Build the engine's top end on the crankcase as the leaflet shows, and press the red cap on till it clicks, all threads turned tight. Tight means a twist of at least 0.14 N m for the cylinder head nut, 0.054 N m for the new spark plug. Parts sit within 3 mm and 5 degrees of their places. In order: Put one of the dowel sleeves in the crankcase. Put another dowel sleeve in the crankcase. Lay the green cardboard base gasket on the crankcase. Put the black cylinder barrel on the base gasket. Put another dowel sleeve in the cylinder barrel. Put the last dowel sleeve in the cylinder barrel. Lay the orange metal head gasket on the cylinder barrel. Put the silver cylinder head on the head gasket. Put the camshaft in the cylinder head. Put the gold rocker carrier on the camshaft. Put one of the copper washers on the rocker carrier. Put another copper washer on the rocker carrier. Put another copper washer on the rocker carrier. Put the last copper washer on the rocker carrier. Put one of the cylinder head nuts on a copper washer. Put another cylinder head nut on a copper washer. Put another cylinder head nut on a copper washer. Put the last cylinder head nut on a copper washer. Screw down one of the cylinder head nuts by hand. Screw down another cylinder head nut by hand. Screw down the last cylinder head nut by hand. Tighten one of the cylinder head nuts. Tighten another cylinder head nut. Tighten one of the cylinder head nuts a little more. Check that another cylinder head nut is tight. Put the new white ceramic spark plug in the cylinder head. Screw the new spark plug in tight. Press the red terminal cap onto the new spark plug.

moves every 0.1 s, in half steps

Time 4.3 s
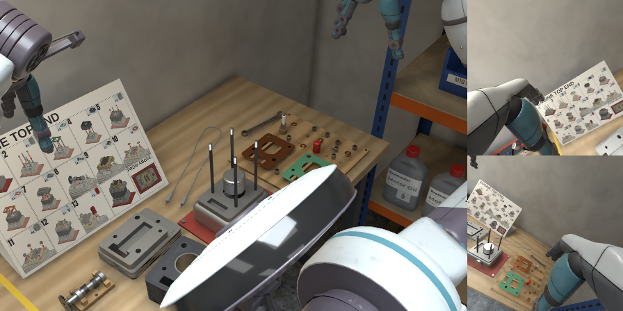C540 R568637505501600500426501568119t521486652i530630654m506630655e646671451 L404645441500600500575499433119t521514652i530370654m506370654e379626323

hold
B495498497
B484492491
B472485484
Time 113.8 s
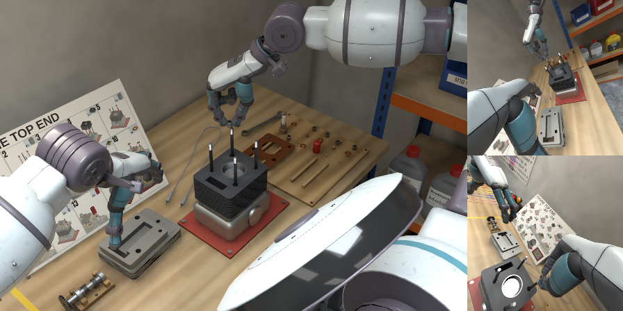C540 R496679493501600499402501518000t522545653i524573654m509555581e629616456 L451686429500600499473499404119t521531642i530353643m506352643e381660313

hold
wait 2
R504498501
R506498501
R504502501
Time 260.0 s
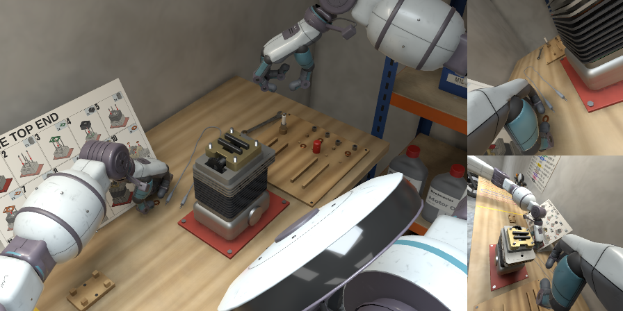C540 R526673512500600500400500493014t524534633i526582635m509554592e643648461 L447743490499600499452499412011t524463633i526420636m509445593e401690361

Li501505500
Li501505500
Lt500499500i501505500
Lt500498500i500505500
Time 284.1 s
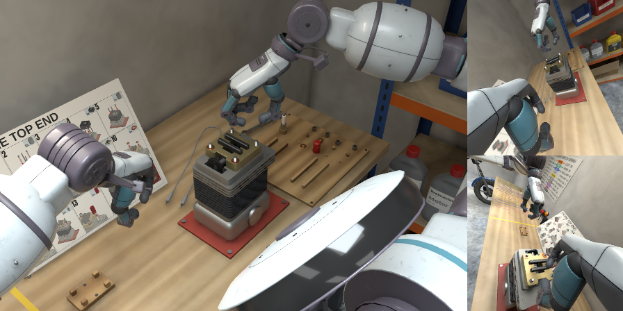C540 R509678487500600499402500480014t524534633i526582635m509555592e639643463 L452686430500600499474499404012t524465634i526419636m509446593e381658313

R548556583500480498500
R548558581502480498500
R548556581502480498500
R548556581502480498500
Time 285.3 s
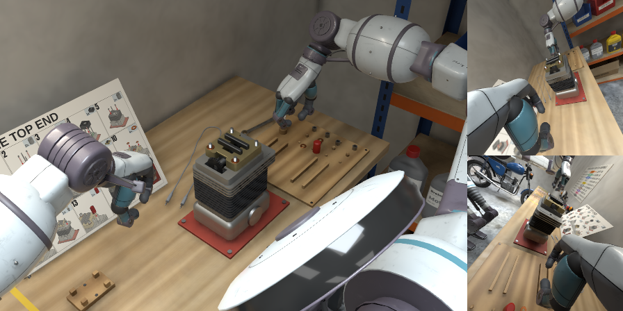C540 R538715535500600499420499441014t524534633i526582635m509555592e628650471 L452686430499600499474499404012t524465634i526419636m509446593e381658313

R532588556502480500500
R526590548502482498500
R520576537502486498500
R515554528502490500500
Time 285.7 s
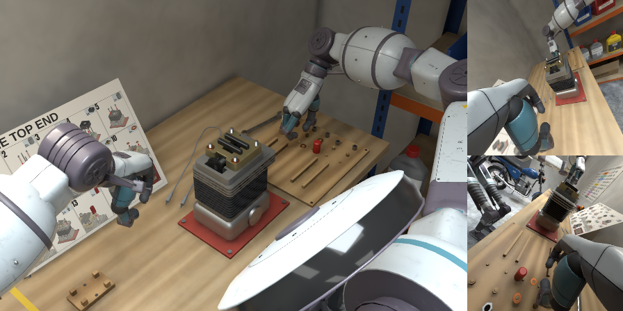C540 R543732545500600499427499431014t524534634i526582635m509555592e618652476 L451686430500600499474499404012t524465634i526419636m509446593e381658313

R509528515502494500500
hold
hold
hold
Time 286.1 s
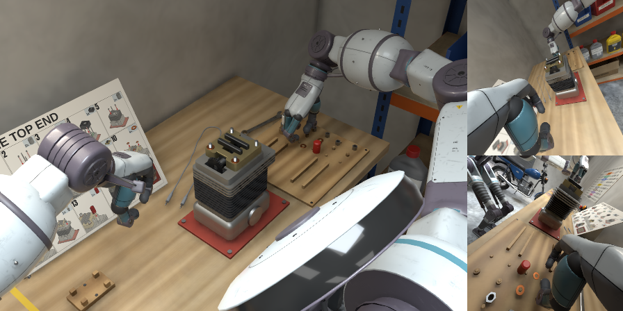C540 R544734546500600499429500430014t524534634i526582635m509555592e616654478 L452686429500600499474499404012t524465634i526419636m509446593e381658313

hold
hold
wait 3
R507514491502500500500
R510528484
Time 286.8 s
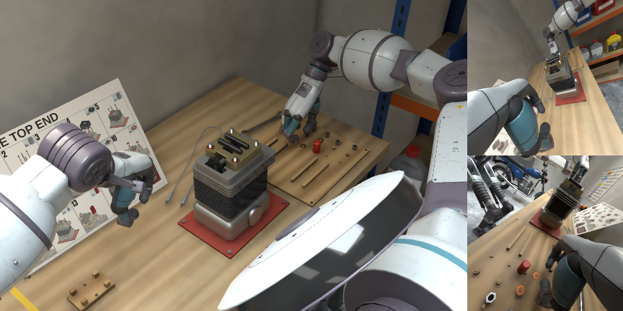C540 R544735545501600500429501430014t524534634i526582635m509555592e617654477 L451686430500600499474499404012t524465634i526419636m509446593e381658313

R510532486
R503524493
hold
R498504500
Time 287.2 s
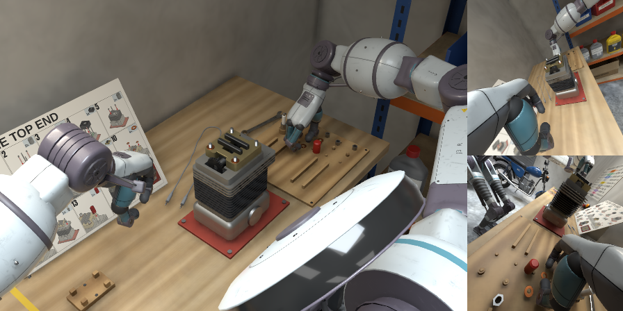C540 R546740543501600500429501430014t524534634i526582635m509555592e619655477 L452686430500600499474499404012t524465634i526419636m509446593e381658313

hold
hold
hold
R500504500
R500508500
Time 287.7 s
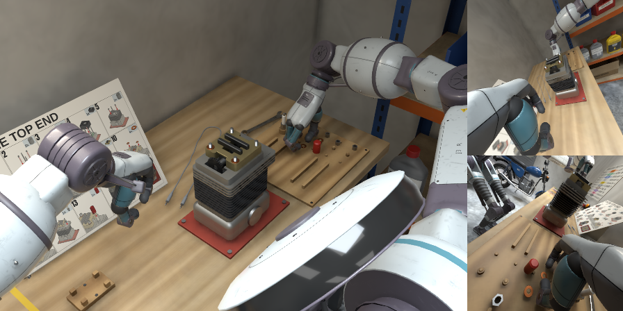C540 R545740543501600500429501430014t524534634i526582635m509555592e619656477 L452686430500600499474499404012t524465634i526419636m509446593e381658313

R500510500
R500508500
R500500500
hold
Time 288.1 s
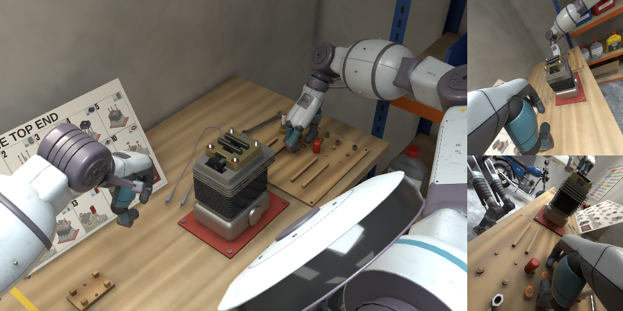C540 R545741543501600500429501430014t524534633i526582634m509555592e618656477 L451686429500600499474499404012t524465634i526419636m509446593e381658313

Ri499501501
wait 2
Ri500500501
Rt500503500i500498501
Rt500505500i500495501
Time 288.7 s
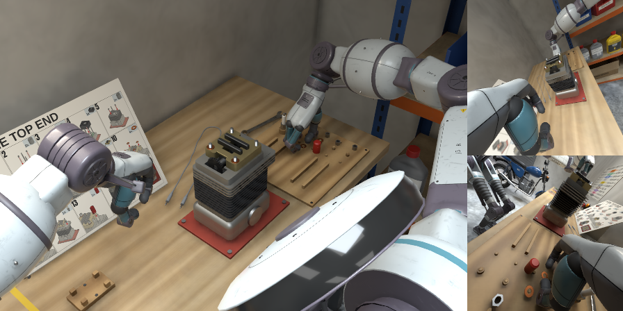C540 R545741543501600500429501430013t524535633i526581635m509555592e619656477 L451686429500600499474499404012t524465634i526419636m509446593e381658313

Ri501495500
Ri501495500
Ri501495500
Rt500501500i500495500
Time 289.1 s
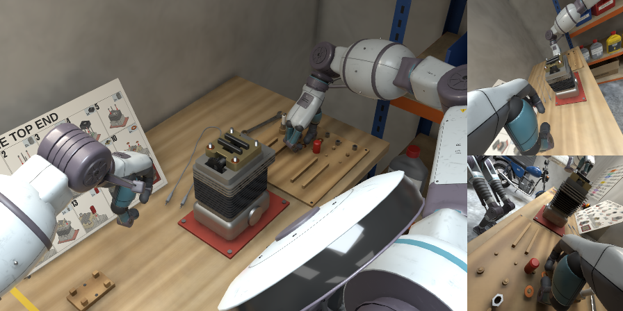C540 R545741543501600500429501430005t524539634i527574635m509555592e618656477 L451686430500600499474499404012t524465634i526419636m509446593e381658313

Rt500502500i500495500
Rt500504500i500495500
Rt500504499i501495500
Rt500501499i500499500
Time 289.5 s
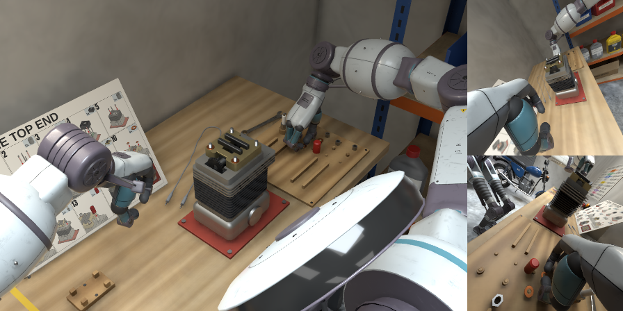C540 R545741543501600500429501430003t524540634i527571636m509555592e619656477 L451686429500600499474499404012t524465634i526419636m509446593e381658313

Rt501503497i501498498m500500498
Ri501497498m500499496
Rt501505498i501496498
Rt500505499m500500496
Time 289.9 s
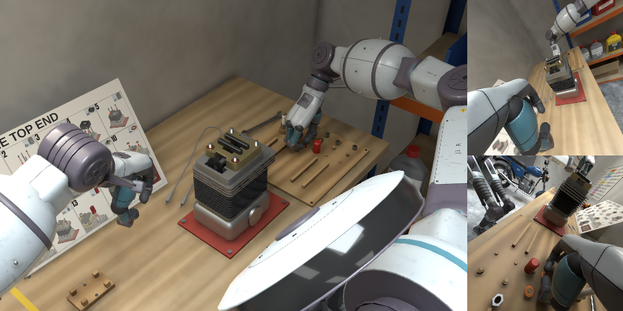C540 R545741543501600500429501430003t524540633i528571635m509554589e619656477 L451686430500600499474499404012t524465634i526419636m509446593e381658313

Rm500500496
Rm500500496
hold
R500500502m500500496
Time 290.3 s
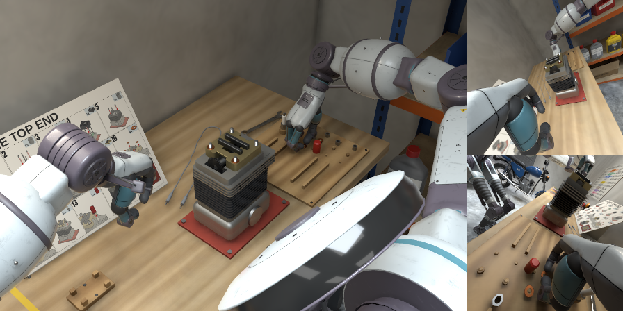C540 R545741543501600500429501430002t524540634i527571635m509554584e619656477 L451686430500600499474499404012t524465634i526419636m509446593e381658313

R500496502
R500488500
R500472500m500501498
R495454495500504500500
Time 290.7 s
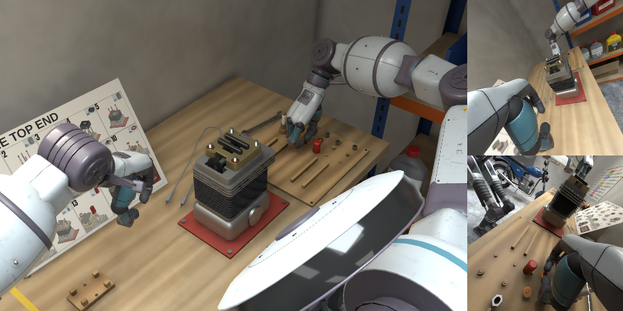C540 R545737543501600500428501430003t524540634i527571636m509555581e619655476 L451686430500600499474499404012t524465634i526419636m509446593e381658313

R483434481500512500500
R467420463500520500500
R453414451500526500500
R444414442498528500500
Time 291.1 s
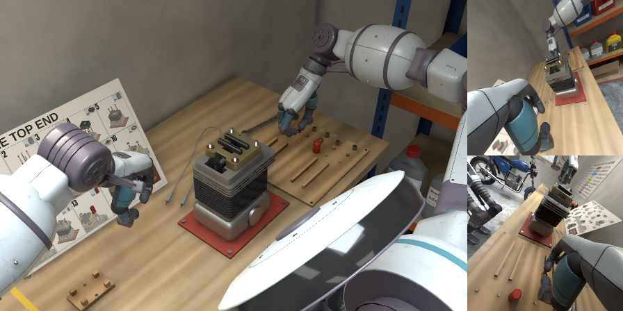C540 R538721536501600501419502442003t524540634i527571636m509555580e626652472 L452686429500600499474499404012t524465634i526419636m509446593e381658313

R439420439498528500500
R437426436498526500500
R434428434498526502500
R434428432498526502500
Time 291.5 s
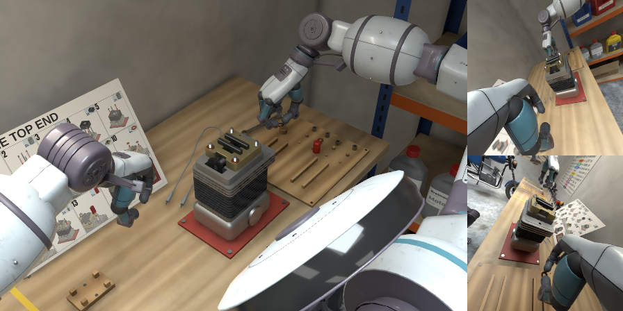C540 R525705522501600500409501459003t524540634i527571636m509555580e632649469 L451686430500600499474499404012t524465634i526419636m509446593e381658313

R436428434500526502500
R434428434500524502500
R434428434498524502500
R434430432498526502500
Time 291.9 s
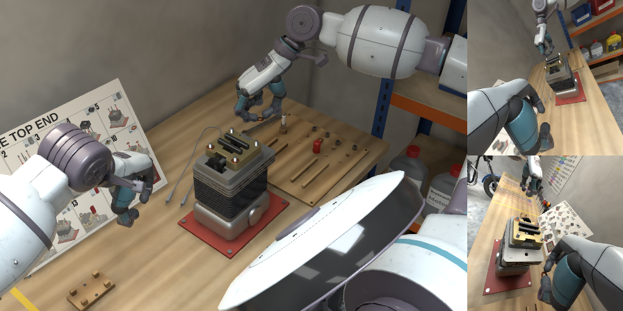C540 R511690508501600500403501476003t524540634i527571636m509555580e633643466 L451686430500600499474499404012t524465634i526419636m509446593e381658313

R434436432498528500500
R436448434498530500500
R442468441500530502500
R454488453500526502500
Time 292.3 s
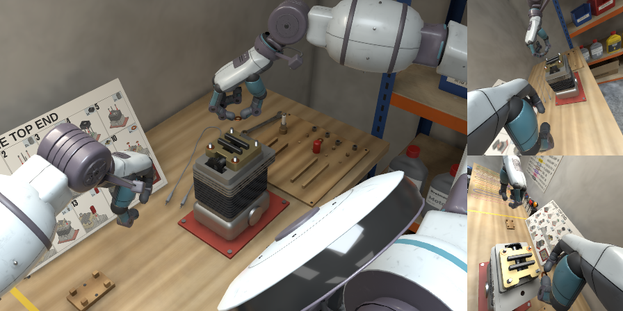C540 R499681495502600500400502497003t524540634i527571636m509555580e631633465 L451686429500600499474499404012t524465634i526419636m509446593e381658313

R475506474500516502500
R493516493
R500512502
hold
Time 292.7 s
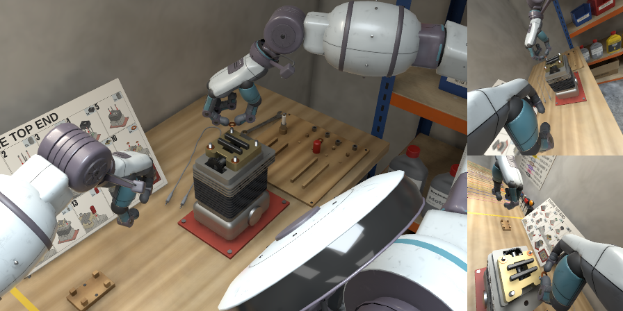C540 R497683493501600500400501502003t524540634i527571636m509555580e630631464 L452686430500600499474499404012t524465634i526419636m509446593e381658313

hold
hold
hold
hold
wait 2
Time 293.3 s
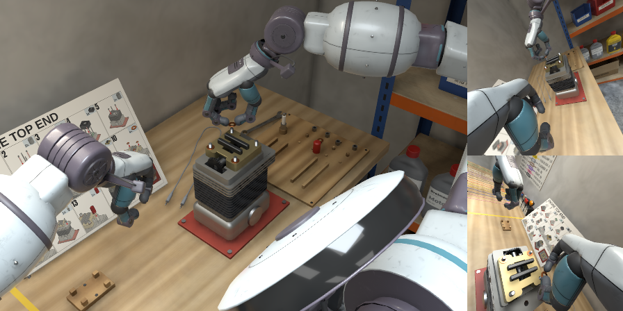C540 R497683493501600500400501501003t524540634i527571636m509555580e630632464 L451686430500600499474499404012t524465634i526419636m509446593e381658313

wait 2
R500502500
R498508502
R496512503
hold
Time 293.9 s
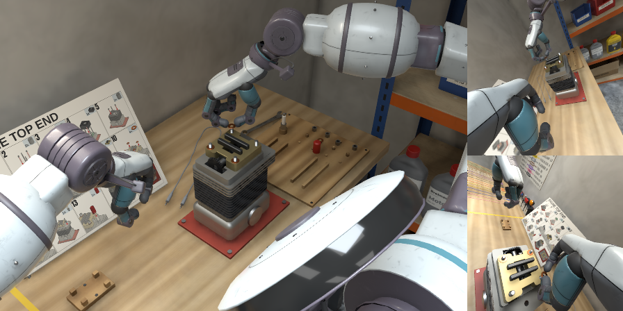C540 R496685493501600500400501501003t524540634i527571636m509555580e630632464 L451686430500600499474499404012t524465634i526419636m509446593e381658313

hold
hold
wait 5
R500502498
R500504498
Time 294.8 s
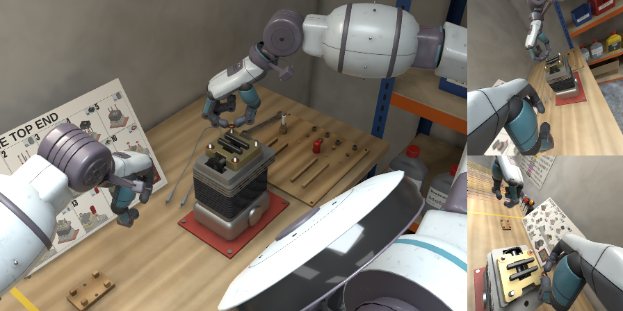C540 R496685493501600500400501501003t524540634i527571636m509555580e630632464 L451686430500600499474499404012t524465634i526419636m509446593e381658313

R500506500
R500506502
R500506500
R500506500
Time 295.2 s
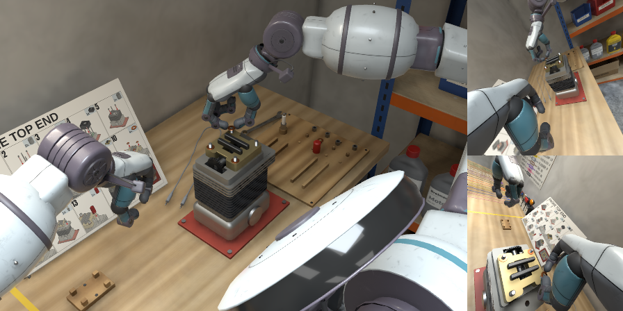C540 R496686493501600500400501501003t524540634i527571636m509555580e630632465 L451686430500600499474499404012t524465634i526419636m509446593e381658313

R500500500
hold
R500496500
hold
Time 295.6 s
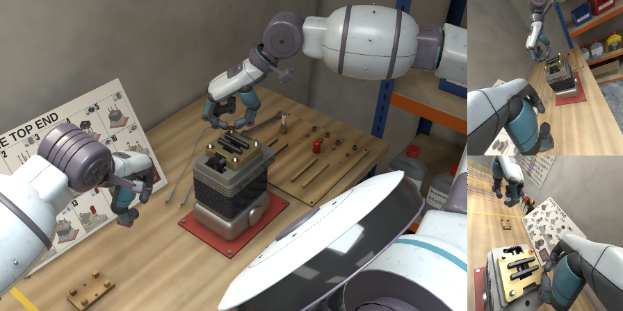C540 R496686493501600500400501501003t524540634i527571636m509555580e630632465 L451686430500600499474499404012t524465634i526419636m509446593e381658313

Rt502505498
hold
hold
hold
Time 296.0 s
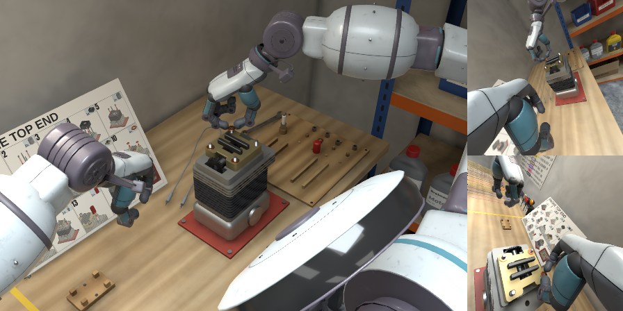C540 R496686493501600500400501501003t525540634i527571636m509555580e630632465 L451686430500600499474499404012t524465634i526419636m509446593e381658313

R500500498
hold
R500502498
R500500500
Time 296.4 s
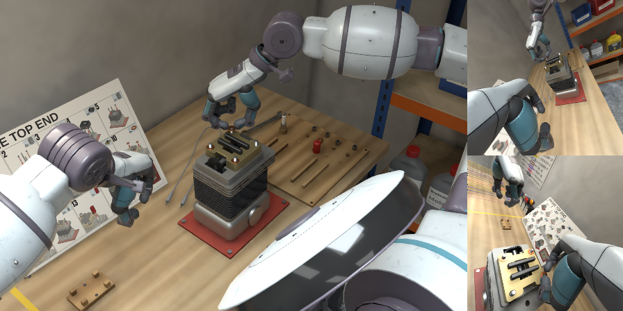C540 R496686493501600500400501501003t525540634i527571636m509555580e630632465 L452686430500600499474499404012t524465634i526419636m509446593e381658313

hold
hold
hold
hold
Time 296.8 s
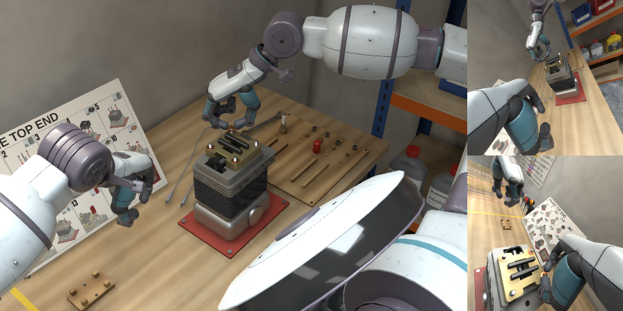C540 R496686493501600500400501501003t525540634i527571636m509555580e630632465 L451686430500600499474499404012t524465634i526419636m509446593e381658313

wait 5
R500502500
R500504500
hold
hold
